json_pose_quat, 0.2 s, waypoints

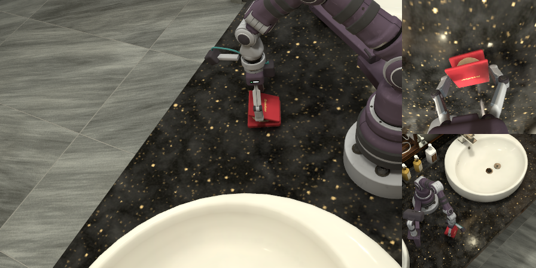R 184 -205 45, -1 0 -100, -35 -94 0, 69. Camera 352 445 780, -3 -64 -77, -95 26 -18
{"arm": {"position": [0.184, -0.205, 0.045], "rotation": [0.000, 0.984, -0.179, -0.005], "gripper": 0.069}}

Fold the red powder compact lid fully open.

{"arm": {"position": [0.176, -0.202, 0.053], "rotation": [0.016, 0.979, -0.178, 0.097], "gripper": 0.065}}
